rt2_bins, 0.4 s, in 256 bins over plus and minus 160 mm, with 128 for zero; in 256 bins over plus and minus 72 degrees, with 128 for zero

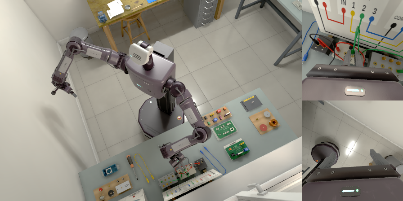R 402 -591 212, 0 0 -100, 0 -100 0, 110. L 419 483 87, 22 70 -68, 95 -30 0, 11. Base. Camera 585 482 1729, -28 -28 -92, -54 84 -9

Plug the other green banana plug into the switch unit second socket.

0 128 128 128 128 128 128 0 129 128 127 128 128 128 255 128 128 128
